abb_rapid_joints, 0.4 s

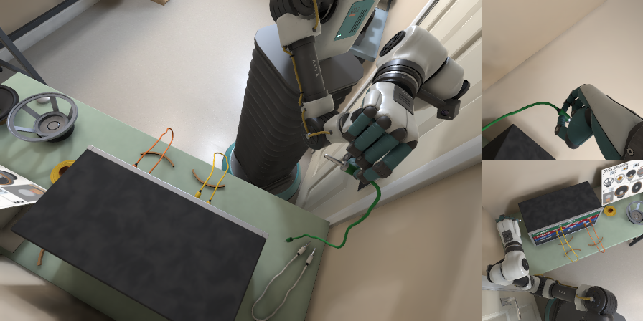R joints 47 -1 118 -59 -90 -2, 443 -392 1344, 23 -69 -69, 53 -50 68, 1, tips 18 35 106, 18 57 108, 7 45 63, -10 43 56, -22 42 51. Torso joints 427. Base. Camera 472 -624 1632, -35 31 -88, 47 88 12
MoveAbsJ [46.8,-0.8,118.4,-59.2,-89.7,-1.8], vmax, fine, tool0;
g_MoveTo 1.1;
Set_thumb [18.2,35.2,106.2];
Set_index [18.4,57.4,107.7];
Set_middle [6.6,45.3,62.7];
Set_ring [-10.1,43.2,55.9];
Set_little [-22.2,41.8,50.5];
Set_torso [426.7];
Set_base [0.0,0.0,0.0];

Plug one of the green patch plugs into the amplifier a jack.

g_MoveTo 0.0;
Set_thumb [21.1,57.4,93.1];
Set_index [24.5,35.5,88.8];
Set_middle [6.6,45.4,62.7];
Set_ring [-10.2,43.3,55.8];
Set_little [-21.9,41.8,50.4];
Set_base [-0.1,0.0,0.0];
